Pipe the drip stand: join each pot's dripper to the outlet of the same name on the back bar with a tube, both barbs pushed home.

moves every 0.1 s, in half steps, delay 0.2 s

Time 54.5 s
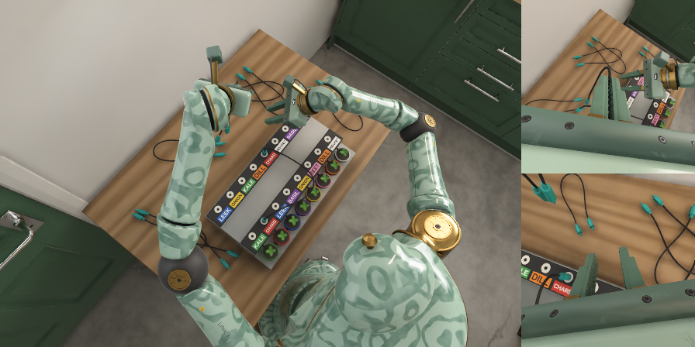C571 R516719370430571510514500599031e622706355 L496667360520572567596499473003e477662262

L516506515500502500500
L507502507
hold
hold
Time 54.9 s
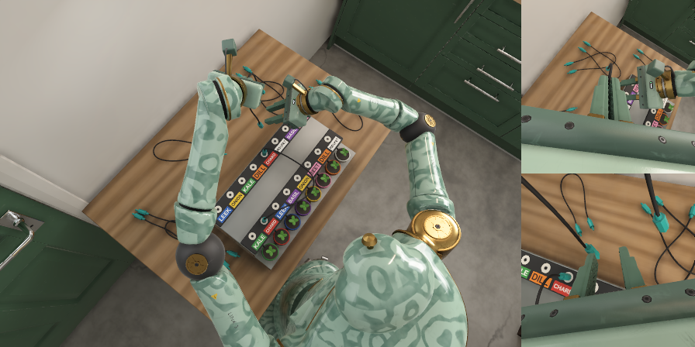C571 R516719370430571510514500599031e622706355 L501669366522571567595499469003e482663265

hold
L501498499
hold
hold
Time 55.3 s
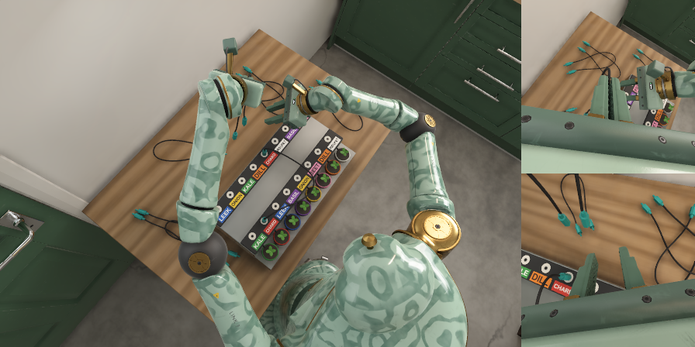C571 R516719370430571510514500599031e622706355 L501669366522571567595500469003e482663265

hold
hold
hold
hold
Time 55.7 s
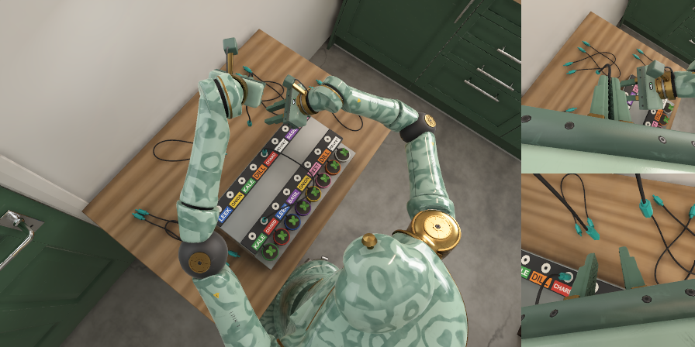C571 R516719370430571510514500599031e622706355 L501669366522571567595500469003e482663265

hold
hold
hold
hold
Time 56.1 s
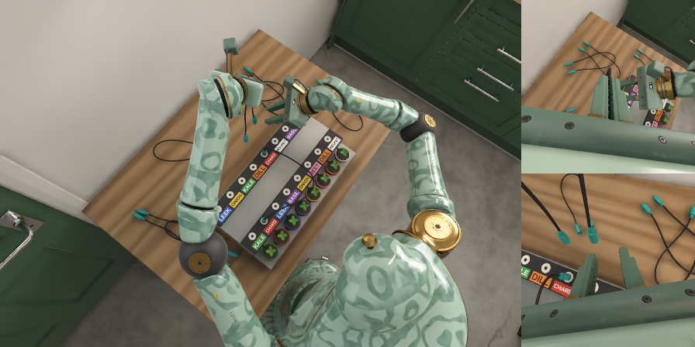C571 R516719370430571510514500599031e622706355 L501669366522571567595500469003e482663265

hold
hold
hold
hold
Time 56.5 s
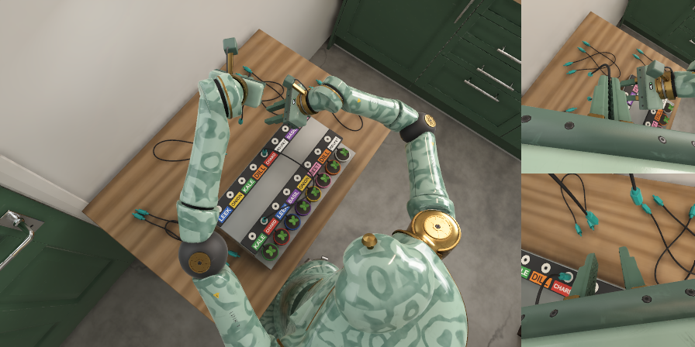C571 R516719370430571510514500599031e622706355 L501669366522571567595500469003e482663265

hold
hold
hold
hold
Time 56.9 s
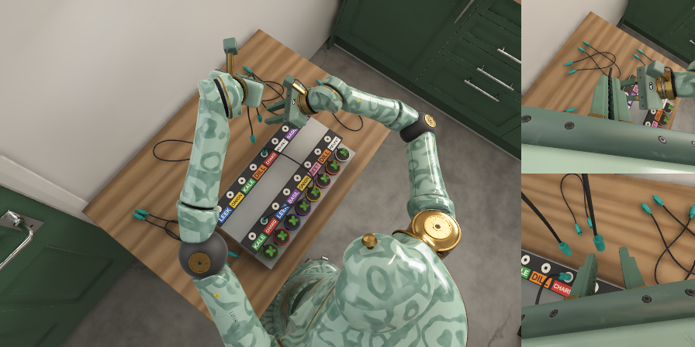C571 R516719370430571510514500599031e622706355 L501669366522571567595500469003e482663265

hold
hold
hold
hold
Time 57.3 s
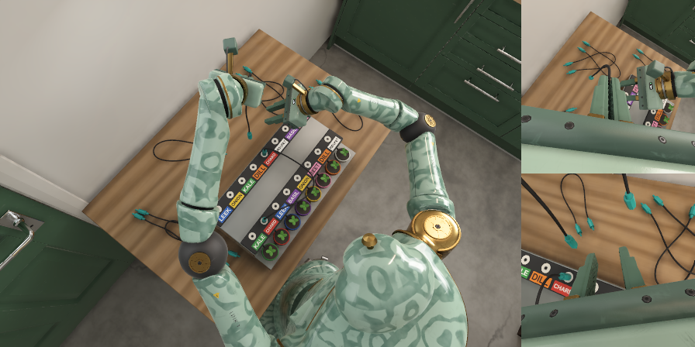C571 R516719370430571510514500599031e622706355 L501669366522571567595500469003e482663265

hold
hold
hold
hold
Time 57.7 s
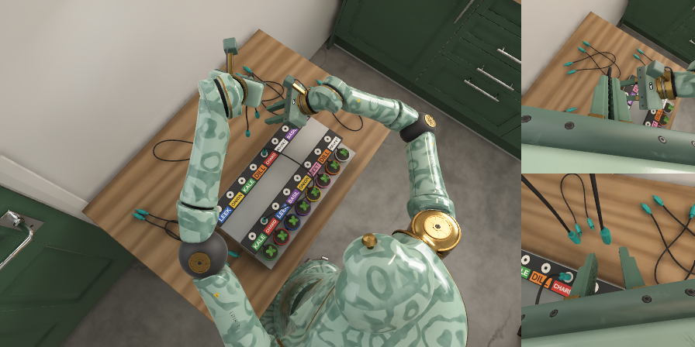C571 R516719370430571510514500599031e622706355 L501669366522571567595500469003e482663265

hold
hold
hold
hold
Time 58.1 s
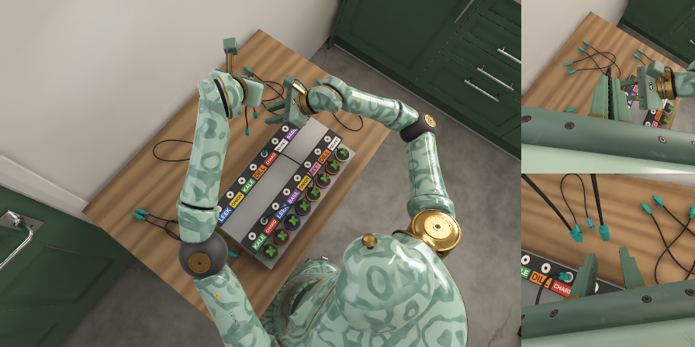C571 R516719370430571510514500599031e622706355 L501669366522571567595500469003e482663265

hold
hold
hold
hold
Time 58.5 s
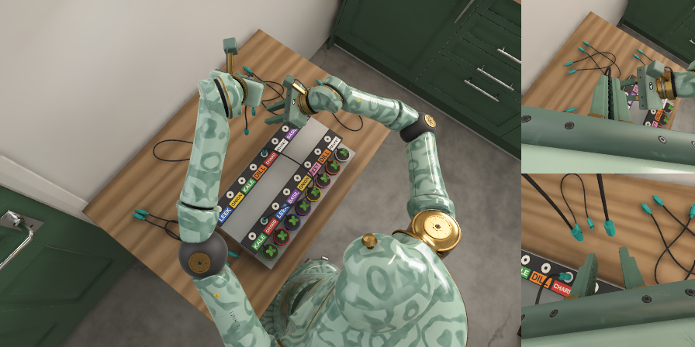C571 R516719370430571510514500599031e622706355 L501669366522571567595500469003e482663265

hold
hold
hold
hold
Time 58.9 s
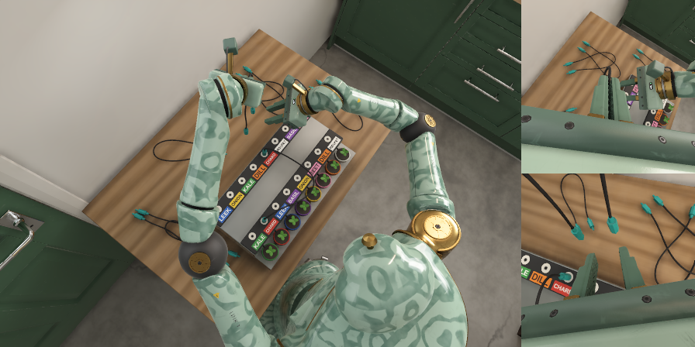C571 R516719370430571510514500599031e622706355 L501669366522571567595500469003e482663265

hold
hold
hold
hold
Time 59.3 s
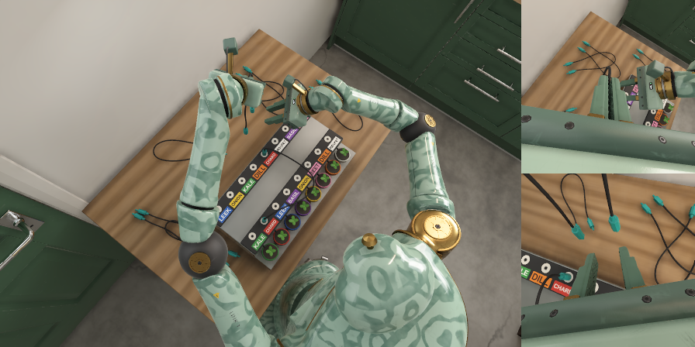C571 R516719370430571510514500599031e622706355 L501669366522571567595500469003e482663265

hold
R493500507499500499500
R482502516
R467502524498502496500
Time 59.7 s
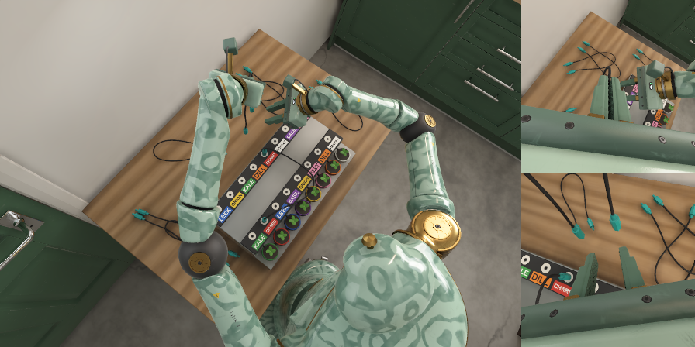C571 R516719370430571510514500599031e622706355 L501669366522571567595500469003e482663265

R457504525
R457502520500500497500
R462500511
R472498504
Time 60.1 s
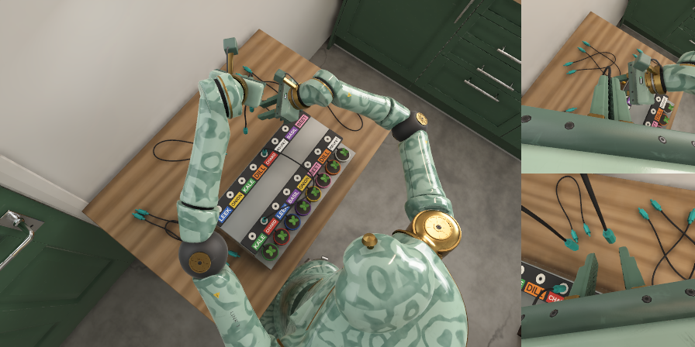C571 R509720375432573509514501599031e612705356 L501669366522571567595500470003e482663265

R480496501
R490498499
hold
hold
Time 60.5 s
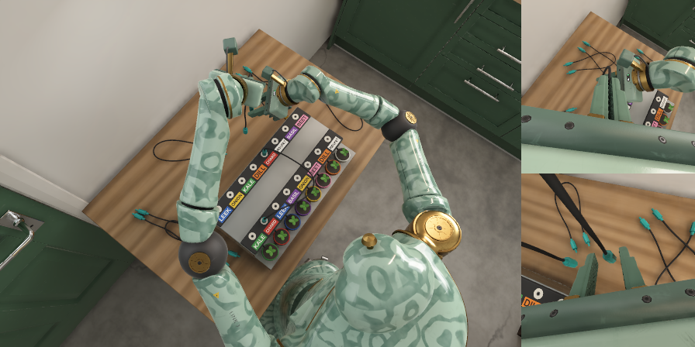C571 R503719376432573509514500599031e608705356 L501669366522571567595500469003e482663265

R501498499500500500470
hold
hold
hold
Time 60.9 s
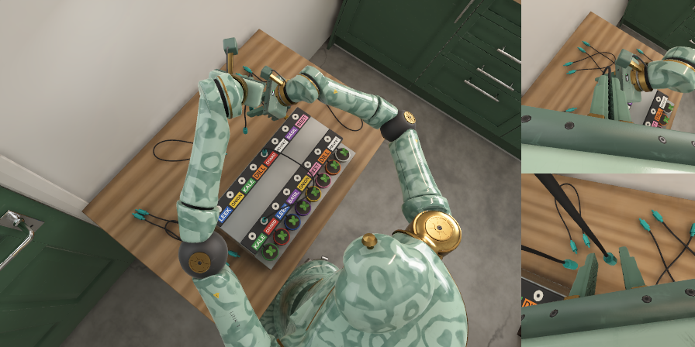C571 R503719376432573509514500599014e607705356 L501669366522571567595500469003e482663265

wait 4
R500496500
R500484500 L500504494
R500466497500500503500 L500514492
R500438494502500504500 L498526484
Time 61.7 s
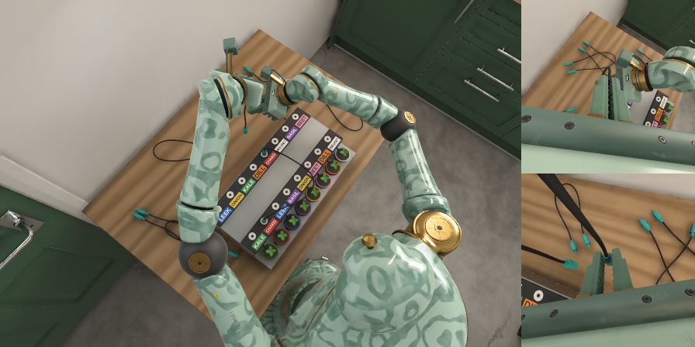C571 R503719376432573509514500599013e607704356 L501669366522571567595500469003e481663265

R498412496500500506500 L497536480
R498396496 L495540476
R498390496500500503500 L495540476
R498388496 L497532483
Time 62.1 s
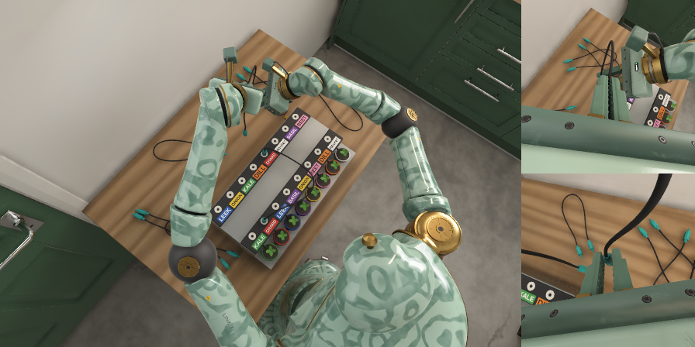C571 R503705376430571509514501599013e605696356 L500676363521571567595500470003e473668262

R498388493 L500520489501500501527
R500388494 L501510493
R498388496
R498392496
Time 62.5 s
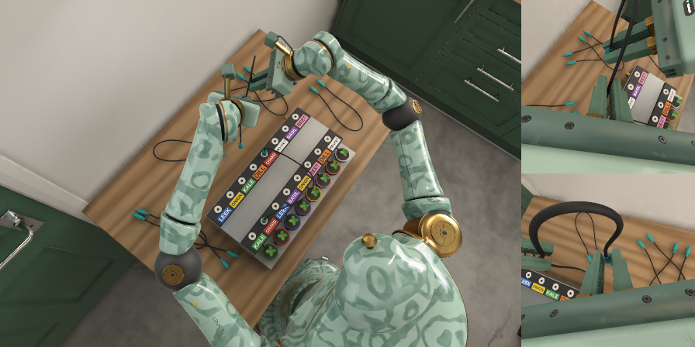C571 R503682375430571509514501599013e600681355 L500682360521571567595500470030e469671259

R498402496
R498426496 L500506492
R500450497 L495520482500502500500
R500476497 L491544475500504500500
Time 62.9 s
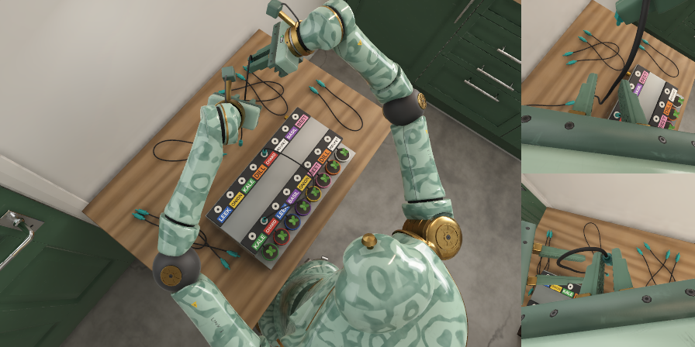C571 R503661374430571510514500599013e594667350 L500682359521571567595500470030e468672259

L486568471500506500500
R500500500 L487588479500512500500
L487600488500518500500
L489608495501522499500
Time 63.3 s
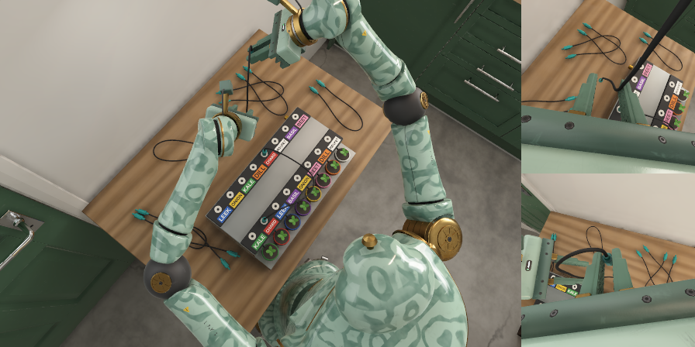C571 R502657374430571510514500599013e593665348 L497693354523571567594500466030e460681254

L489610498501522499500
L492610500500522500500
L495604506500518500500
R501498499 L503596511500512500500
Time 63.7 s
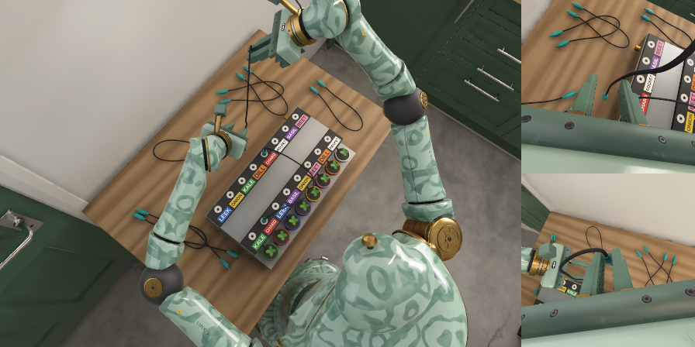C571 R502657374430571510514500599013e593665348 L495716354534570562588500452030e457696252

L509582517
L510560515
L507538510500500500500
L504518504
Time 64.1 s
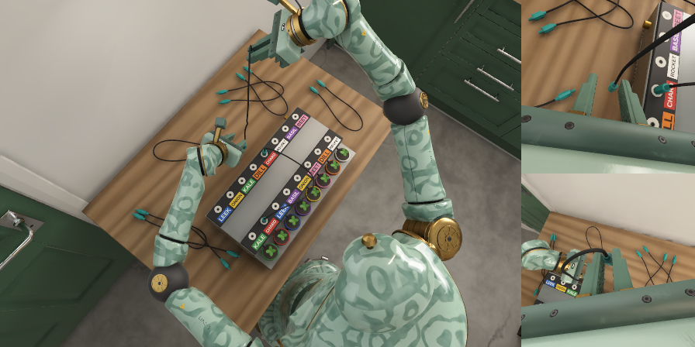C571 R502657374430571510514500599013e593665348 L496735356539571559584500446030e460705254

hold
hold
hold
hold
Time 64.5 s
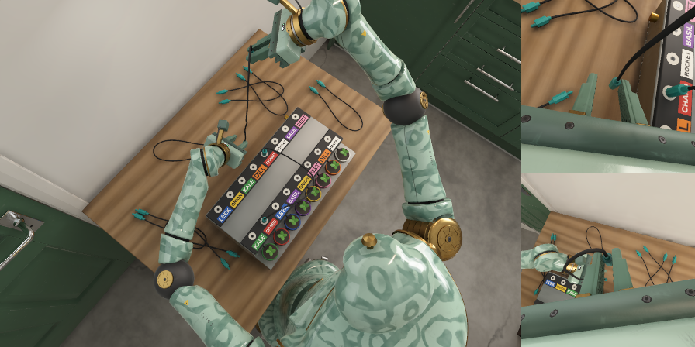C571 R502657374430571510514500599013e593665348 L496739357539571559584500445030e461707255

hold
hold
hold
hold
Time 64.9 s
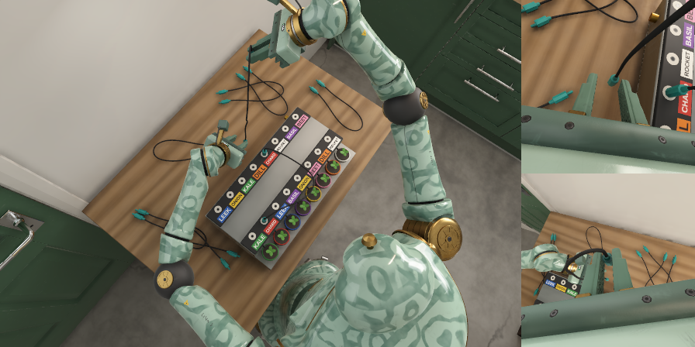C571 R502657374430571510514500599013e593665348 L496739357539571559584500445030e461707255

hold
hold
hold
hold
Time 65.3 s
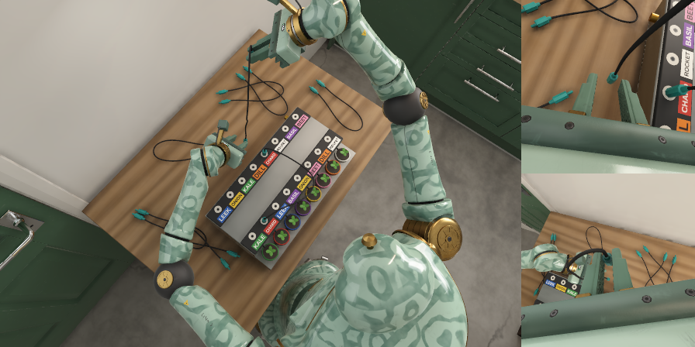C571 R502657374430571510514500599013e593665348 L496739357539571559584500445030e461707255

hold
hold
hold
hold
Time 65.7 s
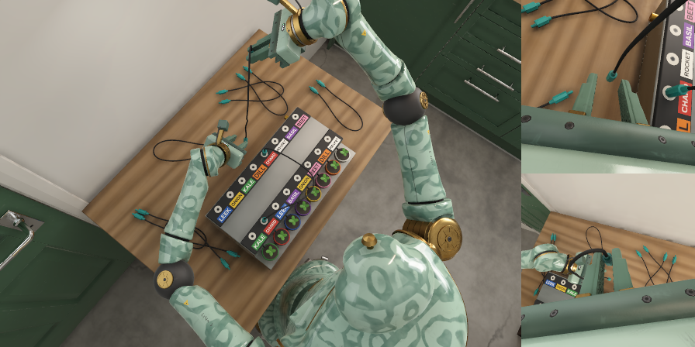C571 R502657374430571510514500599013e593665348 L496739357539571559584500445030e461707255

hold
hold
hold
hold
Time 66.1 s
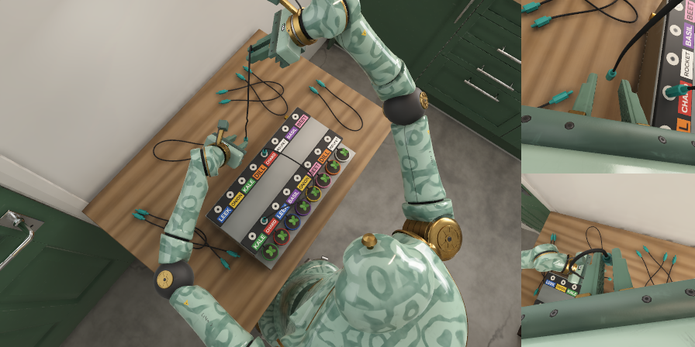C571 R502657374430571510514500599013e593665348 L496739357539571559584500445030e461707255

hold
hold
hold
hold
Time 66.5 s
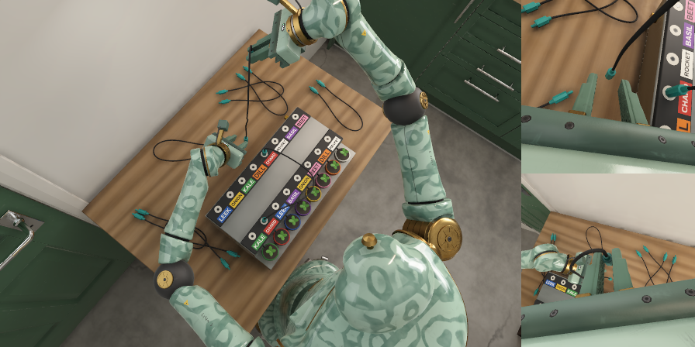C571 R502657374430571510514500599013e593665348 L496739357539571559584500445030e461707255

hold
hold
hold
hold
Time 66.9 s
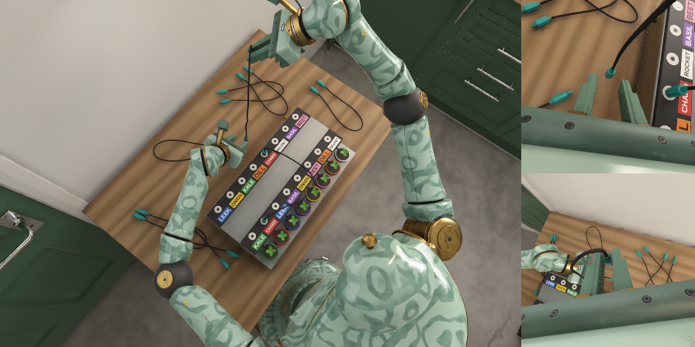C571 R502657374430571510514500599013e593665348 L496739357539571559584500445030e461707255

hold
hold
hold
hold
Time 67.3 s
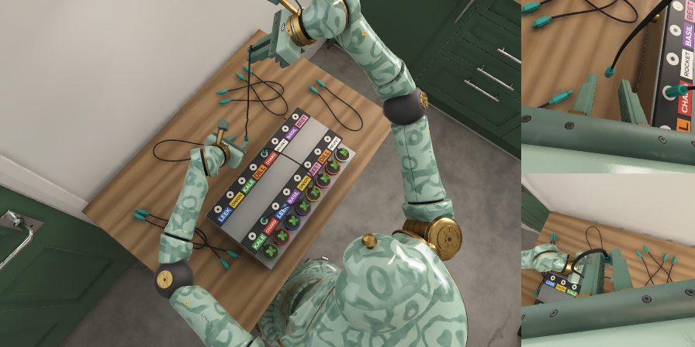C571 R502657374430571510514500599013e593665348 L496739357539571559584500445030e461707255

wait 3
R501492499 L500490497
R501484499 L500484497
R500480497 L501480499
R501480499 L501482499
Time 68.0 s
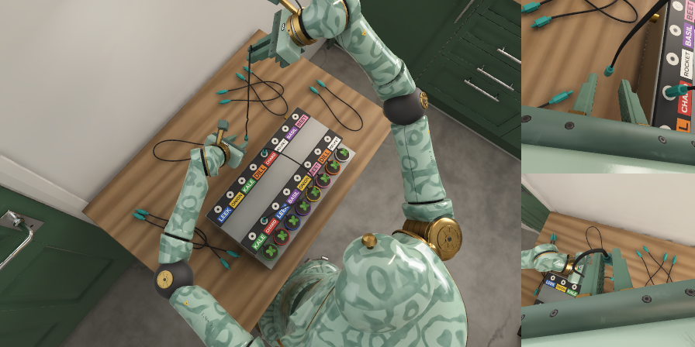C571 R502656374430571510514500599013e593664348 L496738357539571559584500445030e460706255

L501488499
R501494499 L501494499
hold
hold
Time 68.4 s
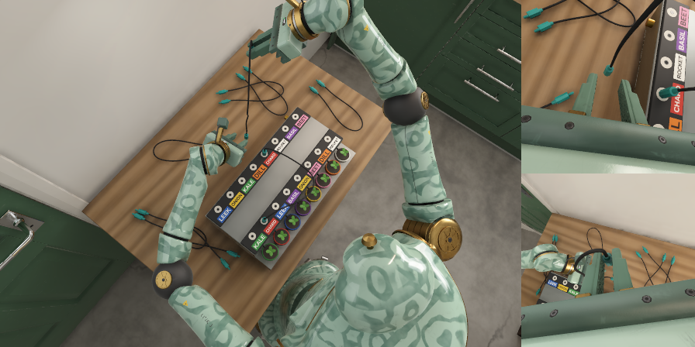C571 R503653374430571510514500599013e592662347 L496735357539571559584500445030e460705255

hold
hold
L503512503501500499500
L506524508504500498500
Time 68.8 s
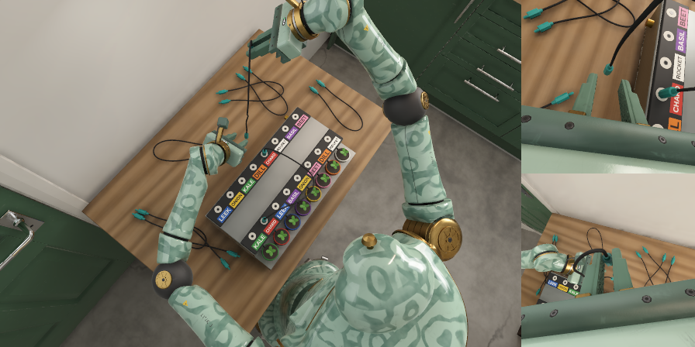C571 R502653374430571510514500599013e592662347 L496735357539571559584500445030e460705255

L509536514504500498500
L513538521504500498500
L519528526503500497500
L522512529
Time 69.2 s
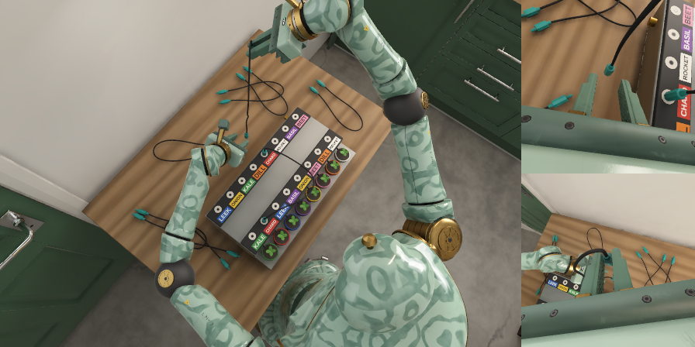C571 R502653374430571510514500599013e592662347 L497740359540569561584500445030e463709256

L518502525
L513498518
L506498508
hold
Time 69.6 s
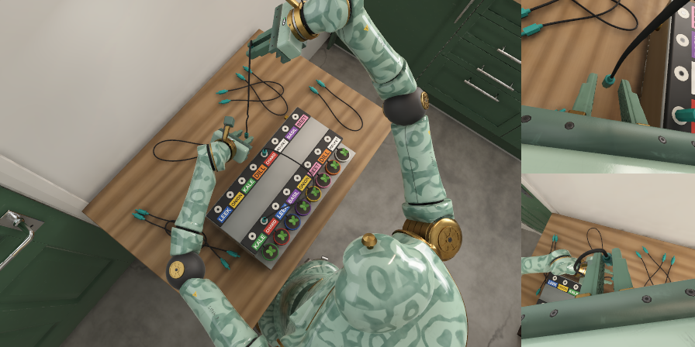C571 R502653374430571510514500599013e592662347 L501743365541568561584500445030e468710261

hold
L501498499500500500470
hold
hold
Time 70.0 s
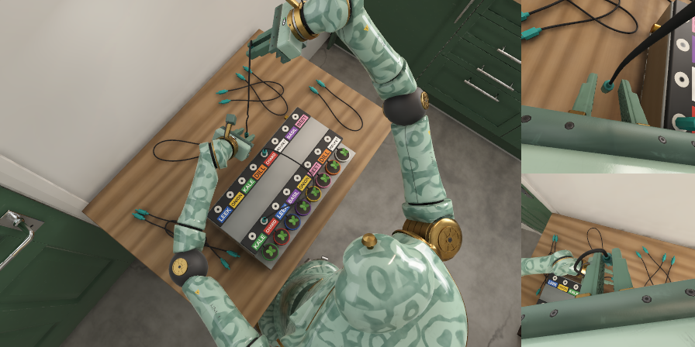C571 R502653374430571510514500599013e592662347 L502743366540568561584500445029e468710261

hold
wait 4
R503500497 L499498499
R516502498 L495486490
R535506500 L492468482
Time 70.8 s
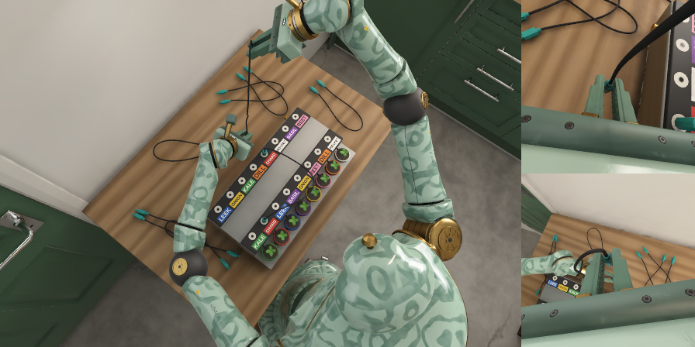C571 R502653374430571510514500599013e592662347 L502743366540568561584500445012e468710261

R565514504499502501500 L485442466
R591522503e580540532 L479422455499502501500
R605526503499502499500 L473408447499504501500
R609528501 L473402444
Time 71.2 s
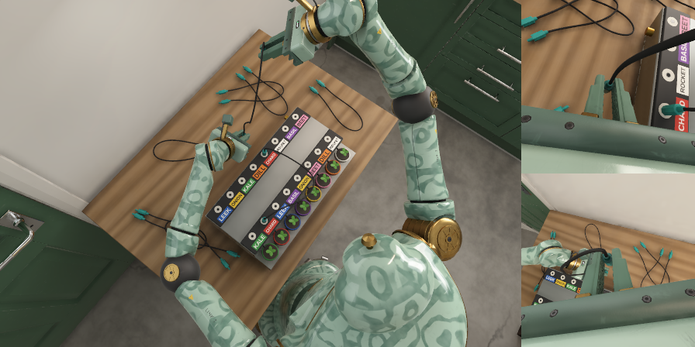C571 R514656375429570511515500599013e604667351 L498733360540568561584500445012e462705256

R603538496500502497500 L471402443500504500500
R596552489 L473400441499504501500
R583570482499502499500 L473402441
R574580474500502500500 L477402443497502500500
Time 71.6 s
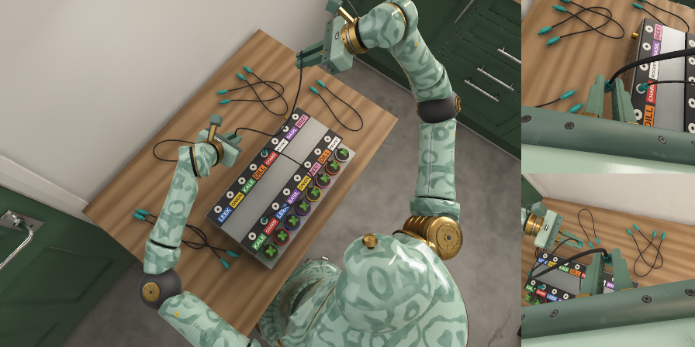C571 R535664374430570512517500599013e624677354 L492713348541569560583501444012e454694248

R568588468 L493416444497504500500
R567590467500502497500 L515436446
R566590468 L547470465e496492493
R566590468499502499500 L569500491500504500500
